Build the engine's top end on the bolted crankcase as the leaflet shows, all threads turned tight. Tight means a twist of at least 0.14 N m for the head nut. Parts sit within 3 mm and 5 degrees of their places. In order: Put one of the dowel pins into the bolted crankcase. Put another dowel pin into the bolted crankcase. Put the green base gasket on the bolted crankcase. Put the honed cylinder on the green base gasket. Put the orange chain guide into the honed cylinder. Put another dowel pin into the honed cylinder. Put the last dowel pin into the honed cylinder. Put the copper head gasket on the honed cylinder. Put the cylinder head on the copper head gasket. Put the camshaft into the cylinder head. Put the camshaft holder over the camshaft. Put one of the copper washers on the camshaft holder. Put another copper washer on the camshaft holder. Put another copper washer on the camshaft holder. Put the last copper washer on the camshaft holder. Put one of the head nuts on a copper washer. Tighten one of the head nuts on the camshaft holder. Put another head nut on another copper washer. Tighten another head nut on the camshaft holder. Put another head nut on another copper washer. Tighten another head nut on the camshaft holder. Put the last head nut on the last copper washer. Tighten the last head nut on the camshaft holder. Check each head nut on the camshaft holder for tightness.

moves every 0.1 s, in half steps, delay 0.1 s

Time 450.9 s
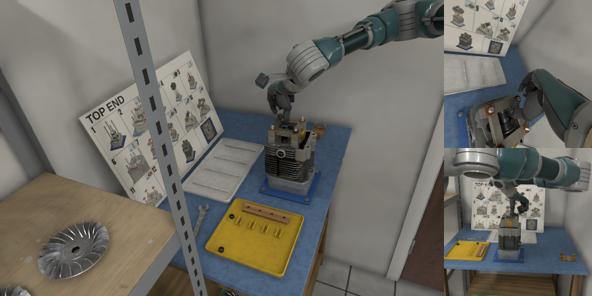C534 R530610443500600505468495595011t519528607i518564608m506543574r490540566l478539559e614555453

hold
Rt499491499
Rt499492498
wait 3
Rt500492498
Rt500491499
Rt501491499
R507498486501494503500
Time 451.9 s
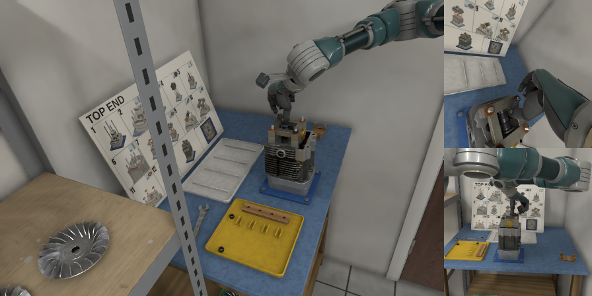C534 R530610443500600505468495595011t520528607i518564608m506543574r490540566l478539559e614555453

R506498484501476503500
R506498484499454502500
R507500486499428502500
R507500486499408502500t498491499
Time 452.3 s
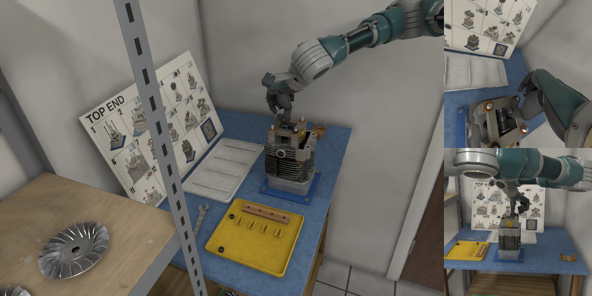C534 R530610443499600505458495591011t521528607i518564608m506543574r490540566l478539559e619554454

R509500487499398502500t497491499
R508498491499396502500e568466502
R498500499498408503500t497506501e545468501
R497502501498422503500t497506500
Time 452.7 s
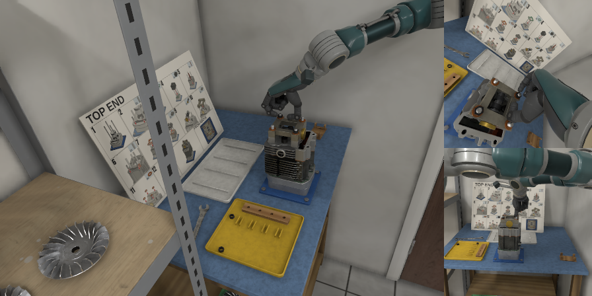C534 R531610441497600502412496547018t520521606i518564608m506543574r490540566l478539559e634549455

R498500499498430503500t498509499
R499498497499432502500
R499498497499434502500
R498496496499434502500t500501500
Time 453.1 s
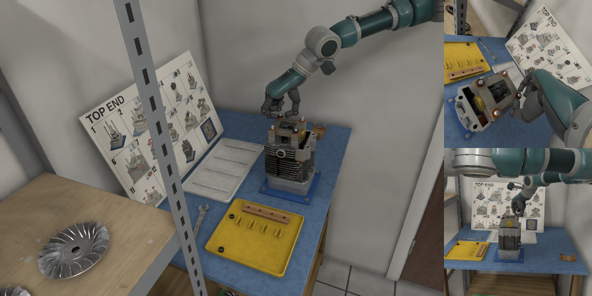C534 R531610442496600499401496486009t517529606i518564608m506543574r490540566l478539559e637546456

R498498496499428502500e467526499
R499498494499418502500t500500501
R502498494497408501500
R501496496499400502500
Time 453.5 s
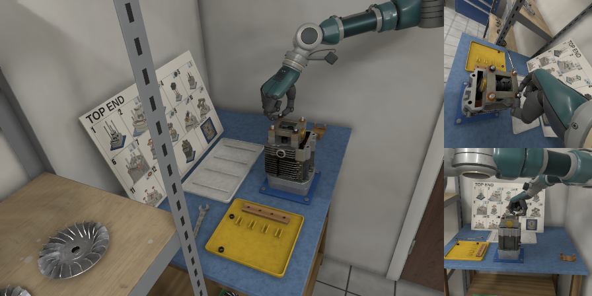C534 R530610441496600497422495438008t517530606i518564608m506543574r490540566l478539559e630550455

R502498494500398500500
R502500494498402499500
R502498494499414497500e405504477
R502496497501438498500
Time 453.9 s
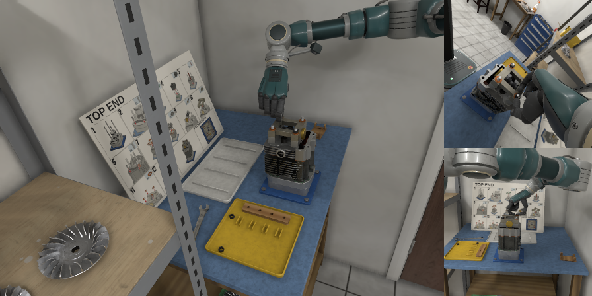C534 R530610441498600494483494402008t517530606i518564608m506543574r490540566l478539559e611555453

R504496498503464499500
R503498499503484499500
hold
hold
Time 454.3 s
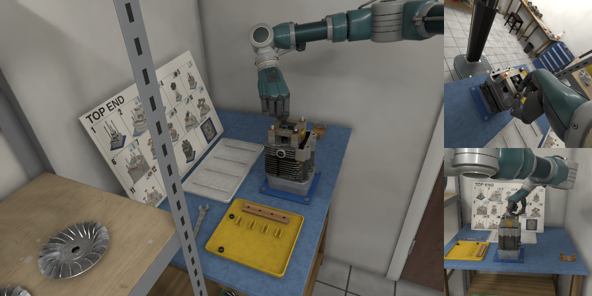C534 R531610441500600494514494401009t517530606i518564608m506543574r490540566l478539559e602554450

hold
R502500497t501505500i501495500
R503500495500506500500e503496502
R502500497500534500500t500504500i500495500e531494511
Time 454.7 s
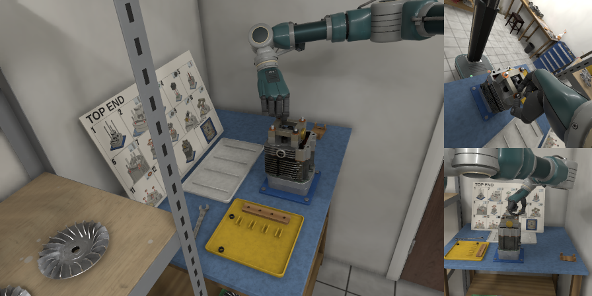C534 R531610441501600495514495401005t517532607i518561608m506543574r490540566l478539559e601554450

R502500497500562500500t500498500i500495500
R502500497502576501500i501495500
R502500497502578501500t501502498i501497498
R501500498500578500500t502513494i502491493m500500497r500500498l501500498
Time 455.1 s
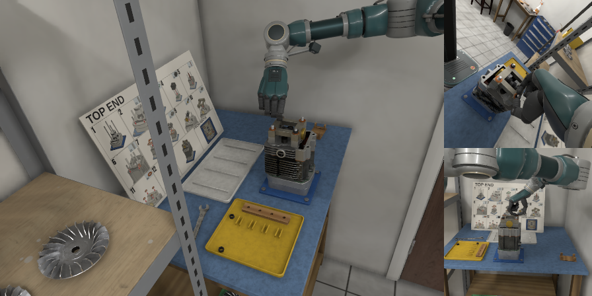C534 R530610441498600495470495405004t517531607i519557609m506543574r490540566l478539559e612554453

R500500500500580500500t502520489i503485488r500500497e571486509
R498498499502580501500t503520488i504481487m500500497l501500497
R498498499502578501500t502517490i503483489m500500497r500500497
R498498499501574503500m500500497r500500497l501500498
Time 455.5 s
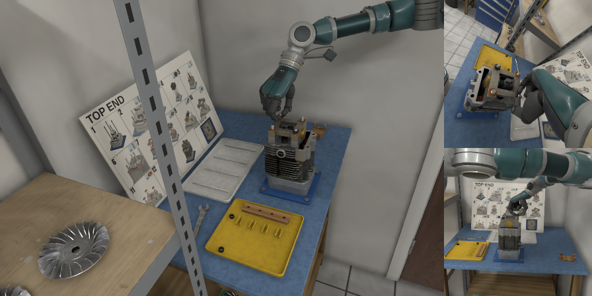C534 R531610441497600497423495437003t517533606i519558608m507544571r490540563l479540557e628551455

R500498500502572501500t502513493i503487492m500500497l500500498
R500500500502570501500t501510495i501490494m500500497r500500497l500500498
R500500500500568500500t502512494i503488493m500500497l500500498
R500500500500568500500t503514492i503486491m500500497r500501497l500501498
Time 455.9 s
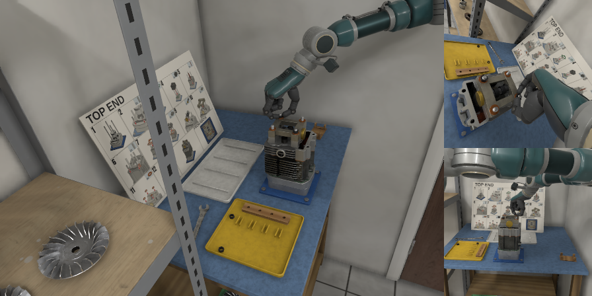C534 R530610441495600500402495483003t516533607i518558608m507544567r490540560l479540554e636548455

R502500501500574500500t504516491i503484490m500500497l500501498
R500498500502578501500t504518489i501483488r500501498l500501498
R501498503502580501500t506520488i503481487m500501498r500501498
R502498504502580501500t507521487i504480486l500501499
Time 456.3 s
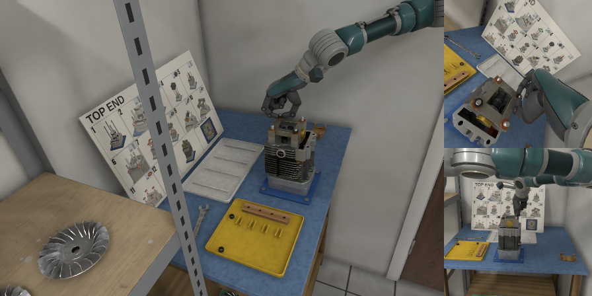C534 R530610441495600502407495536002t513534607i519557608m507544564r490541557l478541552e636549455

R504498505503580499500m500501499r500501499
R507498507501580498500t507522486i504481486r500502499
R509498508501580498500t505521486
R507500507501566498500t503520488i503487492
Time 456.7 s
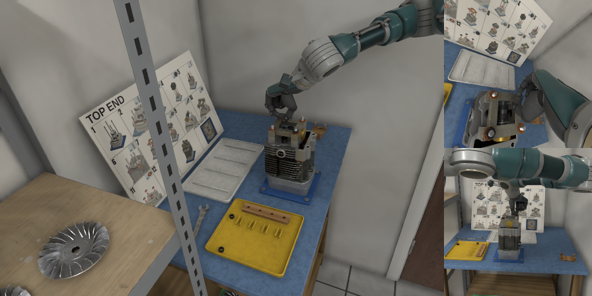C534 R530609441496600504441495581000t519538604i520548604m507545563r490543556l478542551e624554455

R506500506502536497500
hold
Rt502522487i503485489
hold
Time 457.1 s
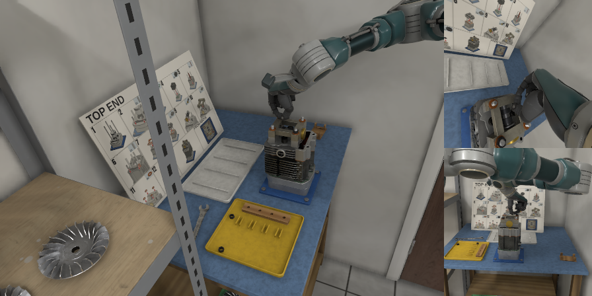C534 R530609441497600505461494592000t519538605i520548605m507545563r490543556l478542551e616557453

hold
Rt502523486i503484488
R501500498500500500500t503522485i504485487
Rt502522485
Rt503521485
Rt502520485i504486486
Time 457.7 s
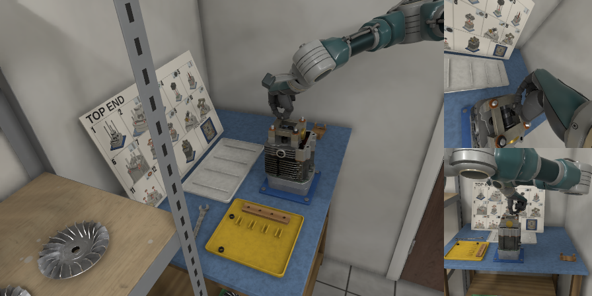C534 R530609440497600505461494592000t518539606i520548606m507545563r490543556l478542551e616557453

hold
Rt502518486i504488488
Rt502514489i504491491m500500498r499501498l500500499
Rt501510492i503495494m500500499r499500500
Rt500499498i501507499m500498503r500499502l501498502
Rt499488502i499518503m500499507r500498507l501499506
Rt499485503i498520504m500499508r500497510l501498507
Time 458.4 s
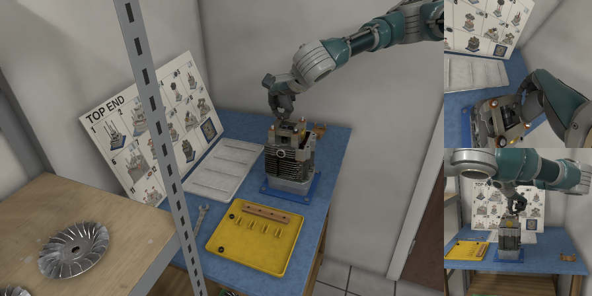C534 R530609441497600506461494592000t518539604i520550604m507544562r490543556l478541551e616557453

Rt499488502i498513503m500500506
Rt500496500i499504501m500500506l500500502
Rt500501499i500499500r500500502l500500502
Rt500502499i500498500
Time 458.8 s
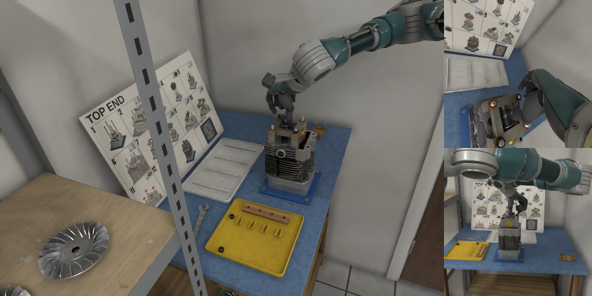C534 R530609441497600505461494592015t517526606i518568608m507543571r490540565l478539558e616557453

Rt500502500i500498500
Rt500502500i500498500l501500501
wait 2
R504500501t500501501i500499500
R506502502498502499500
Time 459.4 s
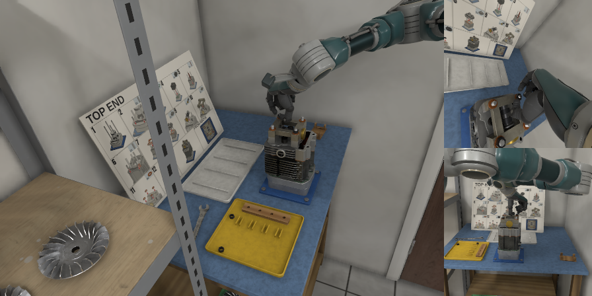C534 R530609441497600505461494592011t517529605i518565608m507543574r490540566l479539559e616557453

hold
R503500499t500501500i499499500
hold
Ri500499500
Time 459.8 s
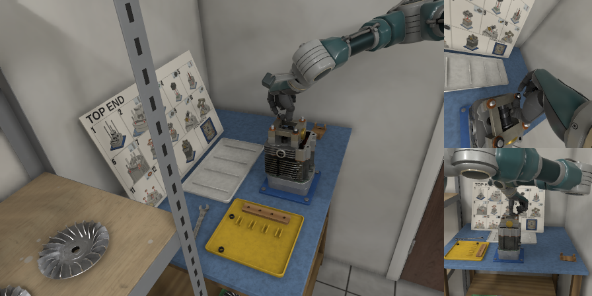C534 R531609441498600504461495592009t517530606i518564608m507543574r490540566l479539560e617557453

R501496496
R501484496
R499472497
R501472498
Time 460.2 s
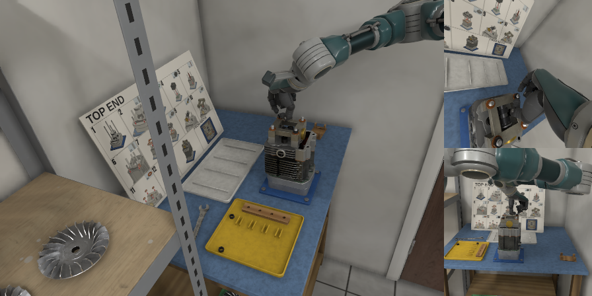C534 R531608441498600504461495592008t517530606i518563608m507543574r490540566l479539560e617557453

R502478497
R501486496
R499492497
hold
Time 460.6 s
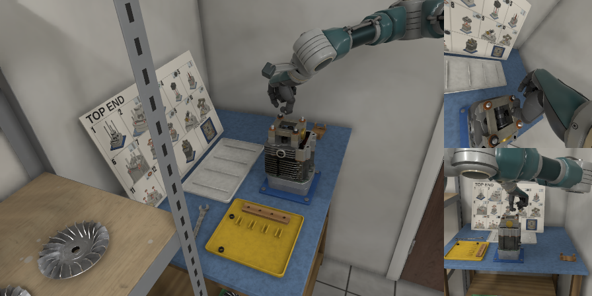C534 R531604441498600504461495592008t517530606i518563608m507543574r490540566l479539560e617555454

hold
hold
R498474492501504498500t500501500i500498500
R491454482501510498500t500503499i500496498m500500499r500500498l500500498
R466462453502514501500t500501500i500499500m500500501r500500499l500499500
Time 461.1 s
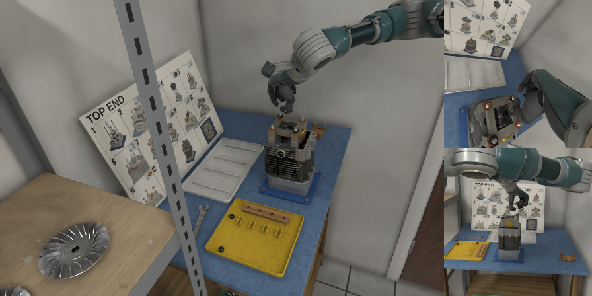C534 R531602441498600505462495593008t517530606i518563608m507543574r490540566l479539560e616555454

R444488425502518501500i500501500e401508472
R434520411500518500500r500500501l500500501
R438548413500518500500e396524450
R446570418500520500500e403504450
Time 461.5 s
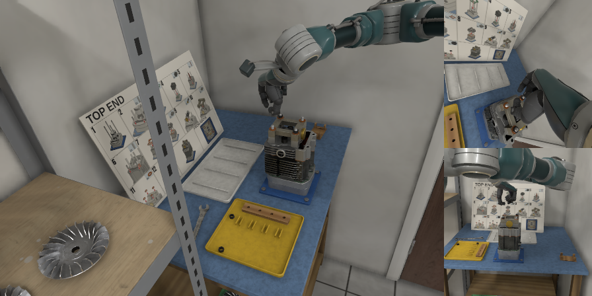C534 R523597430498600505472495596006t517532606i518562608m507543574r490540565l479538559e597557448

R449576425500520500500e407486448
R452580432502518501500e417506440
R454584436502518501500
R459592439500518500500
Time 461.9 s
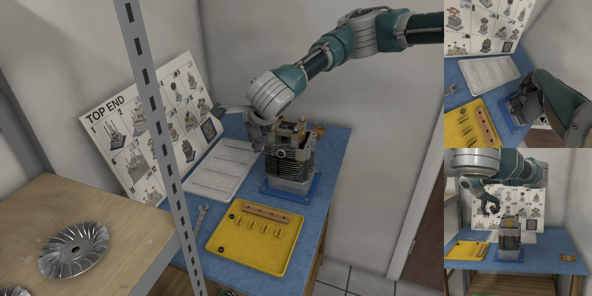C534 R509615412499600505488495599007t517532606i518563608m507543575r490540566l478539559e577558436

R463596444500520500500
R468602450500520500500e458554422
R473604458501518503500
R483590472501514503500
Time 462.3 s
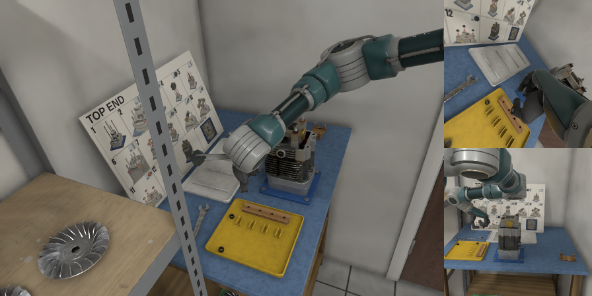C534 R501633402501600505501495600007t517532606i518563608m507543575r490540566l478539559e566570419

R494570484500510500500
R499540494500506500500
R499518497
R499504497501502503500
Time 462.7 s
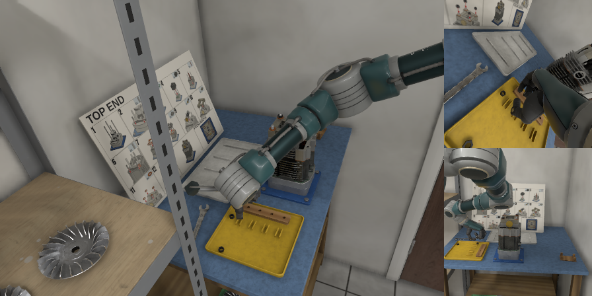C534 R498651397502600505511495599007t517532606i518563608m507543575r490540566l478539559e563578408

hold
R501498498500500500500
hold
hold
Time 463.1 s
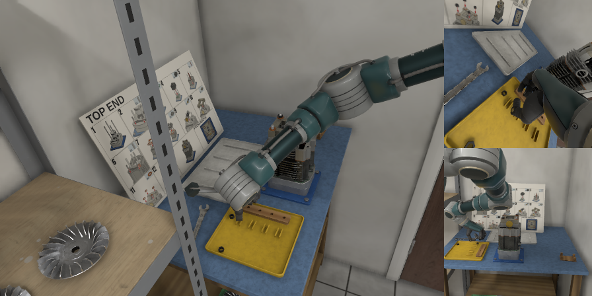C534 R498652397501600505512495599007t517532606i518563608m507543575r490540566l478539559e563579408

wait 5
R484512502500504500500
R469522503500506500500
R468522501500506500500
R481514499502504501500
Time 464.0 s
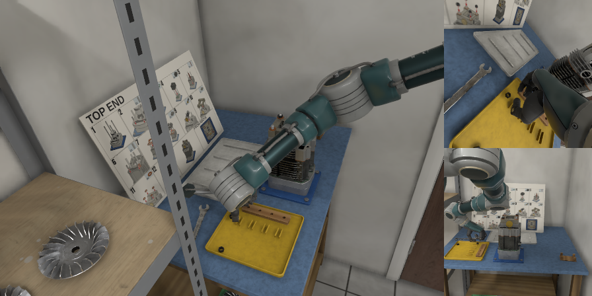C534 R494655398501600505514495599007t517532606i518563608m507543575r490540566l478539559e561579403

R493508500
R500508500
R501512498
R502514497
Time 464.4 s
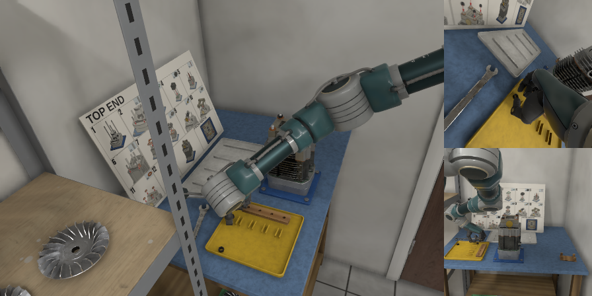C534 R492657398501600505516495599007t517532606i518563608m507543575r490540566l478539559e559580399

R501510498
hold
R501498498
hold
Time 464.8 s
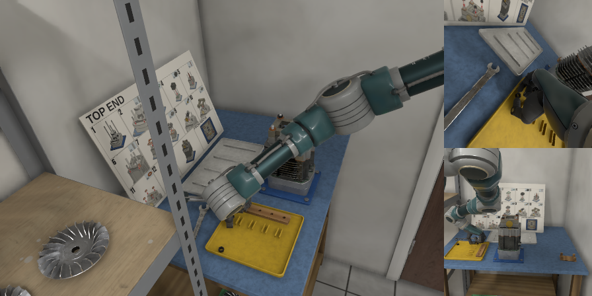C534 R492660398501600505516495599007t517532606i518563608m507543575r490540566l478539559e560581397

hold
hold
R501500498
R501502498
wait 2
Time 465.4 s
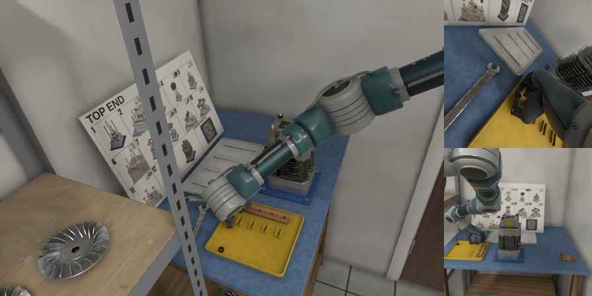C534 R491660398501600505516495599007t517532606i518563608m507543575r490540566l478539559e560581397

hold
R502500497
R502502497
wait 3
Rt500502501i500497500
Rt500504500i500495500
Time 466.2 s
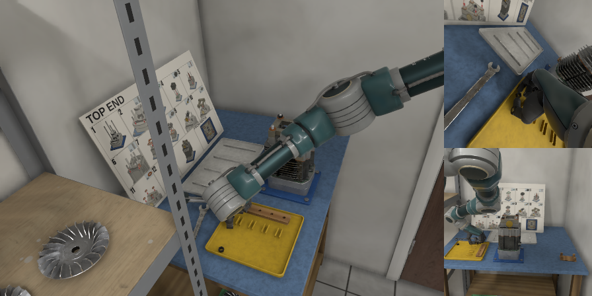C534 R492660398501600505516495599006t517532606i518563608m507543575r490540566l478539559e560582397

hold
Rt500503500i500495500
Rt500499500i500499499m500500499
Rt501501499i501498498m500500497r500500497l501500498
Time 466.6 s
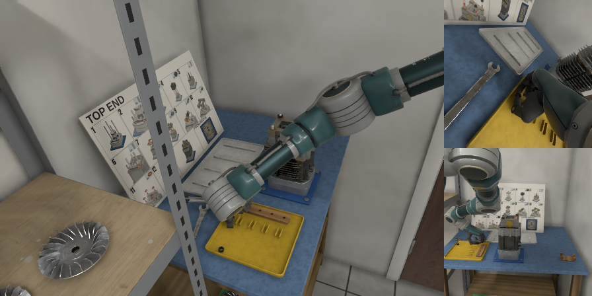C534 R492660398501600505516495599002t517534606i518559608m507543575r490540566l478539559e560582397

hold
R501494498t501503499i501497499m500500497r500500497l501500497
R501486498m500500497r500500497
R500480500m500500497l500500498
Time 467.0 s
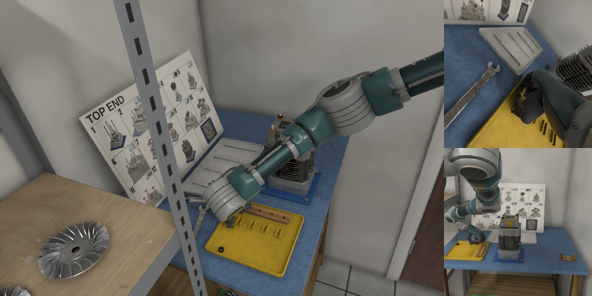C534 R492660398501600505516495599002t518534606i519559607m507543571r490540563l479539557e560582397

R503480499500498500500i500497499m500500497r500500497l500501498
R504476498500484500500m500500497r500501498e502482530
R502470497500466500500
R503458502500446500500
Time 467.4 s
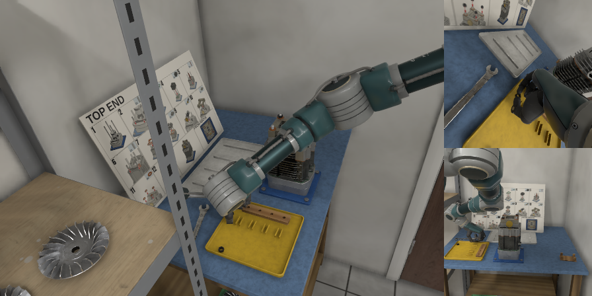C534 R492656398500600505511495599002t518534606i519558608m507543568r490540560l479540555e560579401

R508448503498432499500t500503499m500501499r500501499l500501499
R511442505498424499500e539450593
R514442504500422500500e544444589
R517444507500422500500e552440588
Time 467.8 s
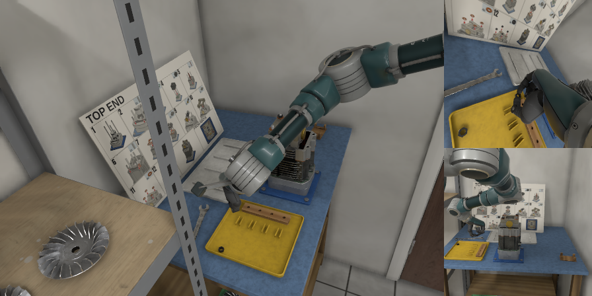C534 R493645399498600505465495594002t518534606i518558608m507544566r490541559l478541554e566571419

R521446509498422499500e558442582
R522448510498422499500e565444575
R524448511498422499500e570444568
R527448513498422499500e573444560
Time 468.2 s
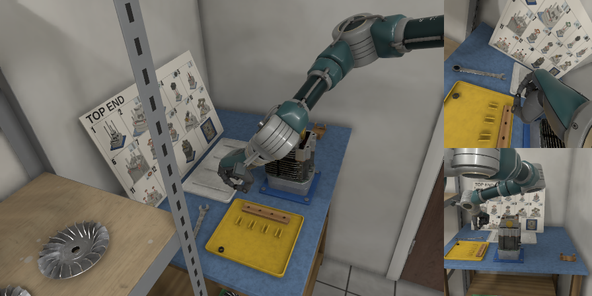C534 R497634401496600504419495559002t518534606i518558608m507544566r490542559l478541554e578559437

R529450514498422499500e571440552
R529452517497422501500e566434542
R531456516497424498500
R524462514498438499500
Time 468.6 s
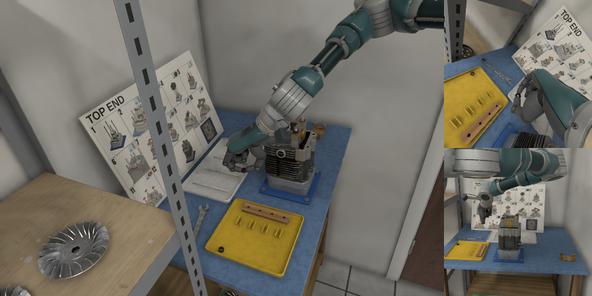C534 R503624404495600501400495505002t518534606i518558608m507544566r490542559l478541554e593546448

R517472511497452501500e511436502
R515478510497460501500
R515476510500462500500e518474505
R519478511500460500500e530524513
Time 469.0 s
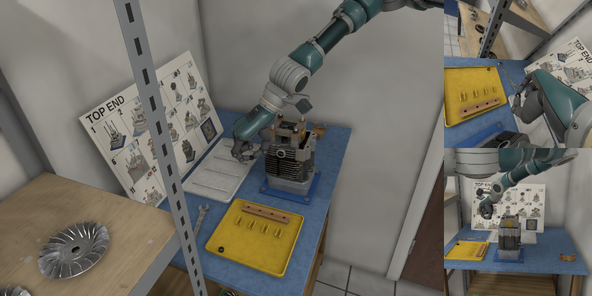C534 R507617407495600498406495466002t518534606i518558608m507544566r490542559l478541554e597532450

R522476510498456499500e541554518
R525478509498454499500
R527474511500446500500
R532468514500434500500
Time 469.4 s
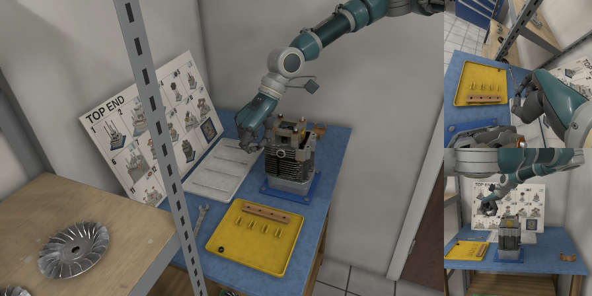C534 R512612410496600497421495439002t518534606i518558608m507544566r490542559l478541554e605539453

R538466518498424499500
R542466523498420499500
R542468523498420499500
R545470523500420500500
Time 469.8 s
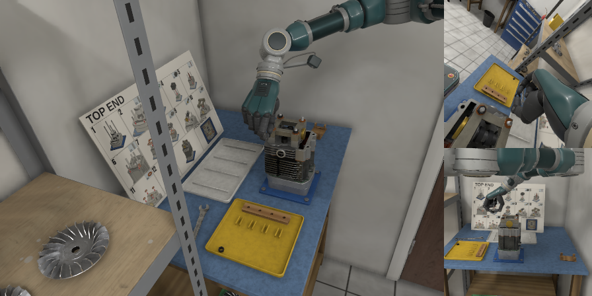C534 R519605415498600495462494408002t518534606i518558608m507544566r490542559l478541554e606544453

R545474523501420498500e466490489
R547476524501420498500e464488488
R548478525501422498500e466486489
R550484526502422497500e471482490
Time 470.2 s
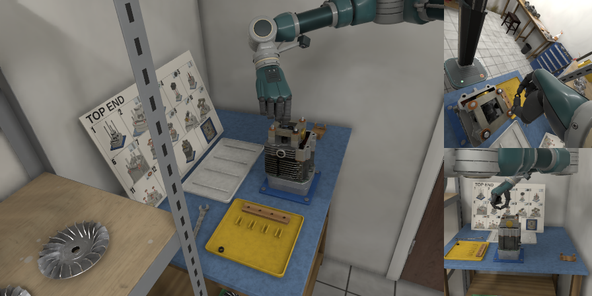C534 R529600420500600494520494402002t518534606i518558608m507544566r490542559l478541554e600543451

R549492528502420497500e475486491
R547502527501420498500e483492493
R541514522501428498500
R527524513504442498500
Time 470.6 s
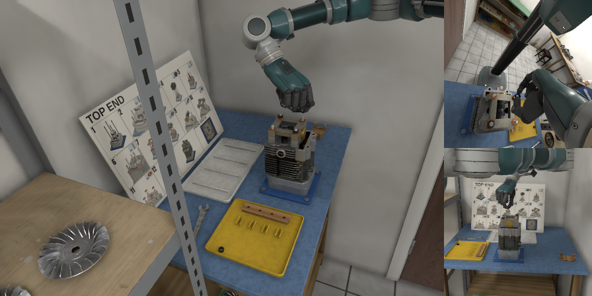C534 R539598426503600495570494429002t518534606i518558608m507544566r490542559l478541554e597540450

R514524504504460498500
R506514499503478499500
R501504498503490499500
R501500498
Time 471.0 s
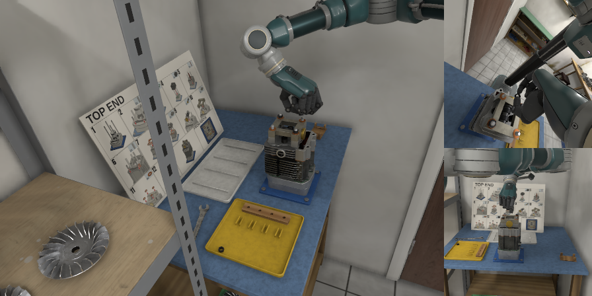C534 R543602428504600497589495454002t518534606i518558608m507544566r490542559l478541554e595541449

hold
hold
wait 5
R507504512
R511508527
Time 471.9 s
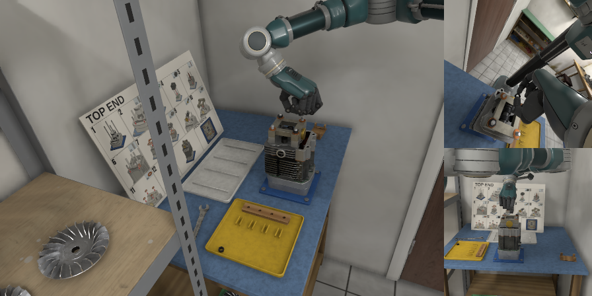C534 R543602429505600498589495455002t518534606i518558608m507544566r490542559l478541554e594541449

R511508527
R508506517
R504506505500500500500e496480499
R501506498e494480498
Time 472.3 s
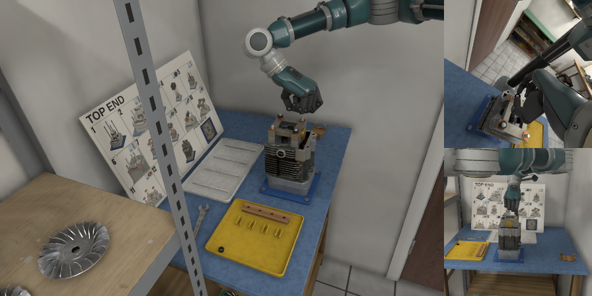C534 R545604434505600498589495455002t518534606i518558608m507544566r490542559l478541554e596542449

R499506497e496494499
R502510497e500506500
R501508498e498504499
R502506497
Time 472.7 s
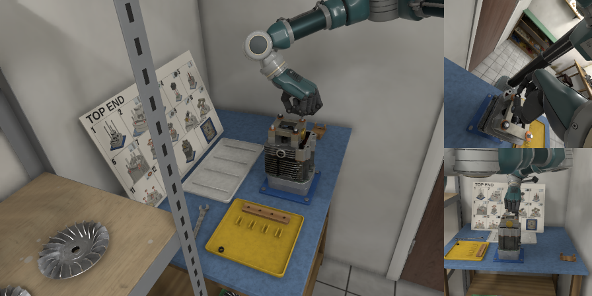C534 R545606434505600498589495455002t518534606i518558608m507544566r490542559l478541554e595540449

R502508497
R502508497
hold
R499502497
